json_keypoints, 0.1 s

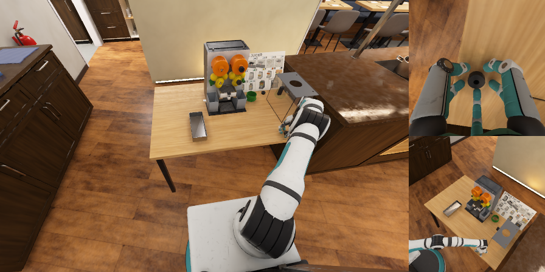R 592 -484 18, 0 0 -100, 81 -59 0, 52, tips 0 -34 147, 32 -11 147, 20 27 146, -20 28 147, -33 -11 147. Base. Head -9 52. Camera 18 172 823, 61 -9 -78, -15 -99 0
{"arm": {"points": [591.5, -484.1, 138.1, 562.7, -462.4, 18.2, 620.6, -504.9, 18.1], "thumb": [0.0, -33.7, 146.5], "index": [31.9, -10.6, 146.5], "middle": [20.4, 27.1, 146.4], "ring": [-19.7, 27.8, 146.6], "little": [-32.7, -10.8, 146.5]}, "base": [0.0, 0.0, 0.000], "head": [-0.150, 0.900]}

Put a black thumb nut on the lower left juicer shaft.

{"arm": {"points": [591.5, -483.8, 138.2, 563.1, -462.4, 18.2, 620.4, -504.5, 18.2], "thumb": [0.0, -32.7, 146.5], "index": [32.0, -10.9, 146.9], "middle": [20.3, 26.9, 146.6], "ring": [-19.2, 26.7, 146.7], "little": [-32.6, -10.8, 146.6]}, "base": [0.0, 0.1, 0.000]}
